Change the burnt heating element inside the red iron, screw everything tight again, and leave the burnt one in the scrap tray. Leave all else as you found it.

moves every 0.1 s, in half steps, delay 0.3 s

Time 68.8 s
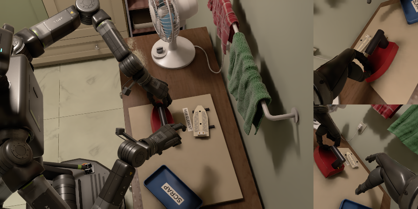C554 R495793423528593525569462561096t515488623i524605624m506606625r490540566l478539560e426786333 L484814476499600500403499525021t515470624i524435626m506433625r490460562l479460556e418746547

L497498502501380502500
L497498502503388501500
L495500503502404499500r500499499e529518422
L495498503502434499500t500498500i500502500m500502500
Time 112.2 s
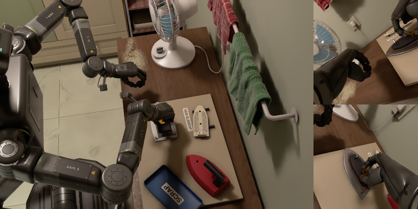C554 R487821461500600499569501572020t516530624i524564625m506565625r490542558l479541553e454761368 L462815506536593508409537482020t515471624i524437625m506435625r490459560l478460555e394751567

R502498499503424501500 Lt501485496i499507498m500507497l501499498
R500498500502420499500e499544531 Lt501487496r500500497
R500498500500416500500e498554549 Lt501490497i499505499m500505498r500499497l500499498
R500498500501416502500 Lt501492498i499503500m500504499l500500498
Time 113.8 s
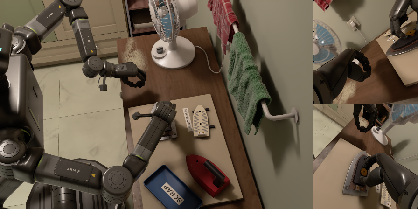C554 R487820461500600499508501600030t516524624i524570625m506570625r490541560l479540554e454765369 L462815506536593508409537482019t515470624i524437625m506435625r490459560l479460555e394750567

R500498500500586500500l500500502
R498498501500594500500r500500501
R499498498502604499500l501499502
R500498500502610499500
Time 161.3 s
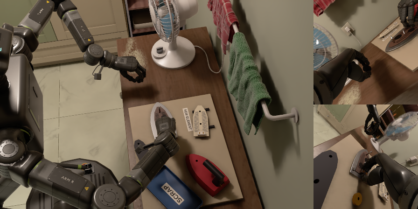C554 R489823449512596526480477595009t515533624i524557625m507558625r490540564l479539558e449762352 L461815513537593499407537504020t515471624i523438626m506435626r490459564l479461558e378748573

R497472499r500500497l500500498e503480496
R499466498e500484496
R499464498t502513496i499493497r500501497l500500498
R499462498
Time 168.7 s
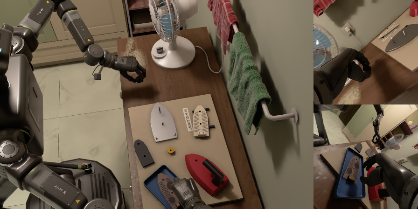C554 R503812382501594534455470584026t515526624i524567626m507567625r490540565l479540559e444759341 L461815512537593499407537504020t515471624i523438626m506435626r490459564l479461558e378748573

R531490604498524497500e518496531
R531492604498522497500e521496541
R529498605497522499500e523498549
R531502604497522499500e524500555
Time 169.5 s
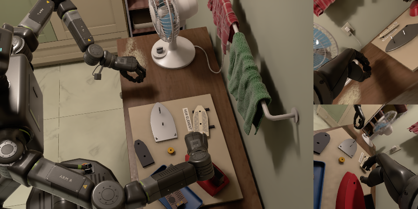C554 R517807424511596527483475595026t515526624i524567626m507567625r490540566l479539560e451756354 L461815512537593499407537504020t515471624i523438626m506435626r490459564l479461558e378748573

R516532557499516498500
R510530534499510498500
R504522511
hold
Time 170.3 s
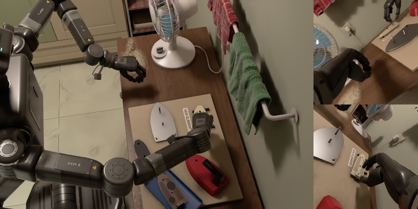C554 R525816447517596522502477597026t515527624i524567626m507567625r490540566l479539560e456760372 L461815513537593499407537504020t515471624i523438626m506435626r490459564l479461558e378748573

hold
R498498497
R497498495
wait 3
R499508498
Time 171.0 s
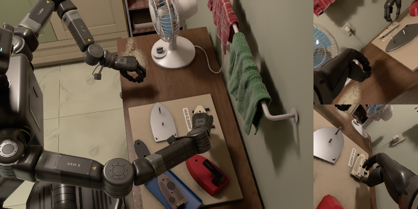C554 R525816447517596522501477597026t515527624i524567626m507567625r490540566l479539560e455760372 L461815513537593499407537504020t515471624i523438626m506435626r490459564l479461558e378748573

R500520500
R500526500
R499524498t500503500i500496500m500497500
R498520497t500505500i500493500m500495500
R498516497t500505500
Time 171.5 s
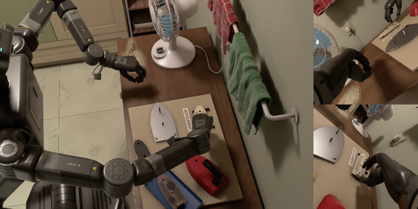C554 R525818447517596522501477597026t515527624i524567626m507567625r490540566l479539560e455761373 L461815513537593499407537504020t515471624i523438626m506435626r490459564l479461558e378748573

R499508498t500505500i500493499m500495500
Rt500504500i500493499m500495500
Rt500504500i500494500m500495500
Rt500499500i499500500m500495500
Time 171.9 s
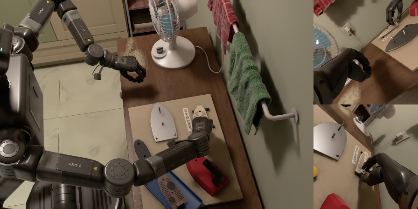C554 R525823447517596522501477597016t515531624i524561626m507563625r490540566l479539560e455764374 L461815513537593499407537504020t515471624i523438626m506435626r490459564l479461558e378748574

Rt501506498i499498499m500498499
Rt501512496i499495498m499497498r500500497l501501498
Rt502517495i499493498m499495497
Rt501515495i499493497r500500497l501500497
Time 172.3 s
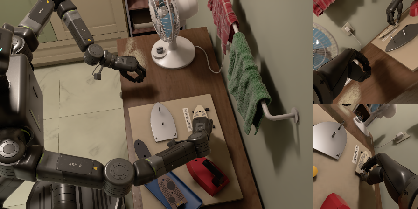C554 R525823447517596522501477597011t515532625i524557626m507558626r490540566l479539560e455764374 L461815513537593499407537504020t515471624i523438626m506435626r490459564l479461558e378748573

Ri498492497m500493497r500500497l500500497
R497488499r500500497
R497474499r500500497l500500498e502480492
R492458498r500500497l500501498e504468482
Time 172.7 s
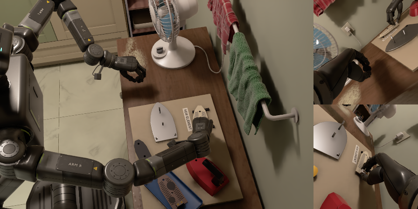C554 R525823447517596522501477597009t515534624i524558626m506559625r490540563l479539557e455765374 L461815513537593499407537504020t515471624i523438626m506435626r490459564l479461558e378748574

R480446497500496500500
R458442498500492500500t502514496r500501498l500501498
R431446500500486500500
R409454501500484500500
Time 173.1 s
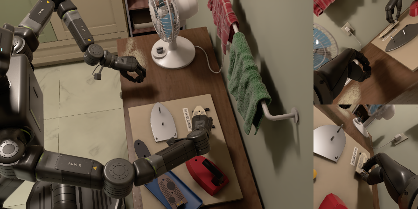C554 R524818447517596522501478597009t515534624i524558626m507559626r490540559l479540554e455761372 L461815513537593499407537504020t515471624i523438626m506435626r490459564l479461558e378748574

R395462501500482500500m499492496r499501499l500501498e483466436
R395474501501482502500e483472445
R400486501501484502500e483480454
R419500502501486502500r500501499e487494468
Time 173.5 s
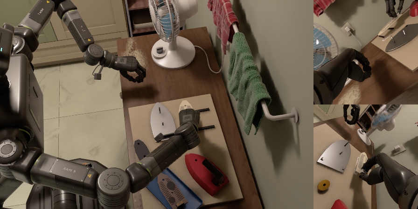C554 R510809447516596523492478597009t515534624i524558626m507559626r490541557l478541552e454754361 L461815513537593499407537504020t515471624i523438626m506435626r490459564l479461558e378748574

R444506502501490502500e492500482
R468510500501494502500
hold
hold
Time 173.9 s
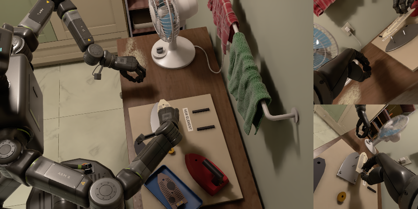C554 R492807448513596524482478596009t515534624i524558626m506559626r490542556l478542551e450749352 L461815513537593499407537504020t515471624i523438626m506435626r490459564l479461558e378748574

R497498499
R497498499
hold
hold
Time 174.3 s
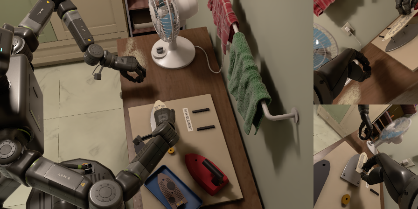C554 R489808448512596524481478596009t515534624i524558626m506559626r490542556l478542551e450750350 L461815512537593499407537504020t515471624i523438626m506435626r490459564l479461558e378748574

hold
R498508497512500500500
R499518494522500502500
R500522491517502502500
R500514496
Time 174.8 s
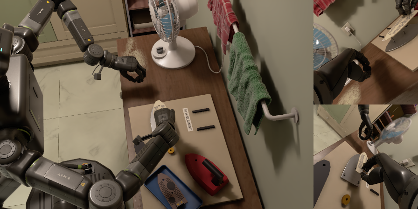C554 R489809448512596524481478596009t515534624i524558626m506559626r490542556l478542551e450750351 L461815513537593499407537504020t515471624i523438626m506435626r490459564l479461558e378748574

R497508499503500501500
R498510501
R497516499
R497522499
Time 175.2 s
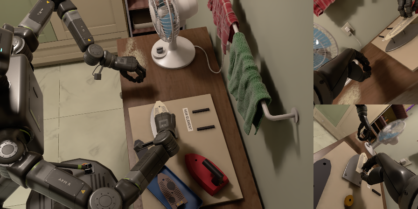C554 R489812448511594533482469593009t515534624i524558626m506559626r490542556l478542551e448757348 L461815512537593499407537504020t515471624i523438626m506435626r490459564l479461558e378748574

R499524498
R499524498
R499524498e500510504
R497522499
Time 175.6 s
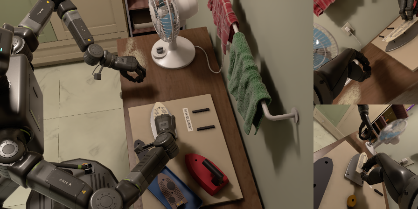C554 R489816448511593534481468593009t515534624i524558626m506559626r490542556l478542551e448760348 L461815513537593499407537504020t515471624i523438626m506435626r490459564l479461558e378748574

R499518498
R497514499
R499506498
hold
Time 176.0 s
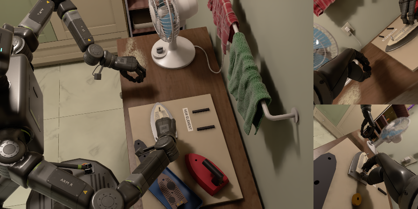C554 R489821448511593534481468593009t515534624i524558626m506559626r490542556l478542551e448763349 L461815512537593499407537504020t515471624i523438626m506435626r490459564l479461558e378748574

hold
R497500499t502512496m499491495r500501500
hold
hold
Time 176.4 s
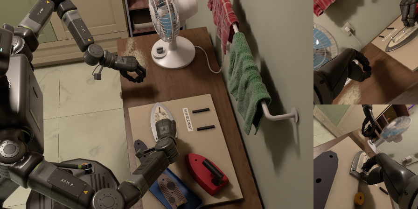C554 R489823448511593534481468593009t514535624i524558626m506559626r490542556l478542551e448764350 L461815512537593499407537504020t515471624i523438626m506435626r490459564l479461558e378748574

Rt501506499i499496499m500495498
Rt500500501i501500500m500500501r500499500
R499498498t500499500i500501500m500501500
Rt500498500i500501500m500501500
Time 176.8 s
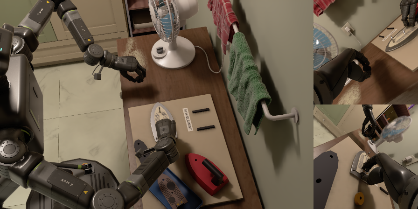C554 R489823448511593534481468593009t514535624i524558626m506559625r490543556l478542551e448764350 L461815513537593499407537504020t515471624i523438626m506435626r490459564l479461558e378748574

Rt500497500i499502500m500502499
Rt500496500i500502499m500502499
Rt501492500i500507499m500506499r500499503l500499503
Rt501490500m500505500r500499504
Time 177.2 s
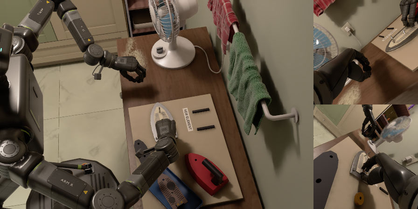C554 R489823448511593534481468593012t514534624i524560626m506561626r490542556l478542551e448764350 L461815513537593499407537504020t515471624i523438626m506435626r490459564l479461558e378748574

Rt502490501r500497504l501498506
R497498499t502491501r500499506l501499503
R497486499t502492501
R498474497t501493501l500500502
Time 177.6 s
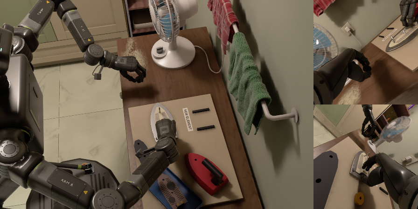C554 R489823448511593534481468593021t514530623i524566625m506566625r490541559l478541553e448764350 L461815513537593499407537504020t515471624i523438626m506435626r490459564l479461558e378748574

R499474498t500498501r500500502e497500495
Rt499504500e491524496
Rt499506500r500500501l500500502e487542498 L497498499
Re487546501
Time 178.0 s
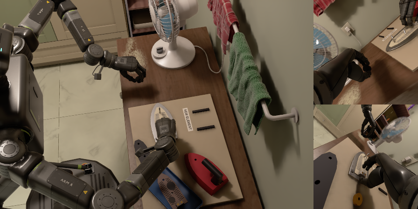C554 R489821448511593534481468593031t516521624i524567625m506567625r490540564l479540556e448763349 L461815513537593499407537504020t515471624i523438626m506435626r490459564l479461558e378748574

R499498498e485550502
Re484550504
Re484550509
Re484550512
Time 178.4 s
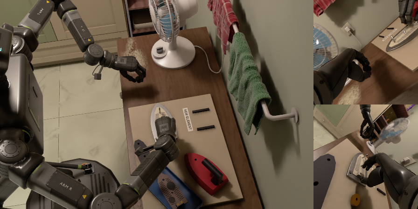C554 R489819448511593534481468593026t515526624i524567625m506567625r490540566l478539559e446769349 L461815513537593499407537504020t515471624i523438626m506435626r490459564l479461558e378748573

Re483552514
R497498499t500498500i500502500m500502500e482550517
R493484495498510501500t500492500i500507500m500507500e483534503
R487466489496524505500t500487500i500512500m500512500e485508481
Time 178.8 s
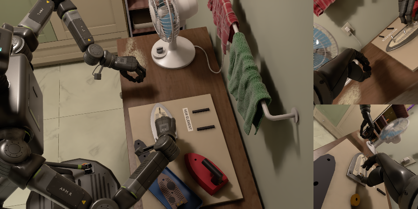C554 R489819448511593534481468593025t515527624i524567625m506567625r490540566l478540559e442779350 L461815513537593499407537504020t515471624i523438626m506435626r490459564l479461558e378748573

R476464481493540508500t500484500i500515500m500516500
R468474476492550511500i500511500
R461488471492556514500
R460492470493560516500
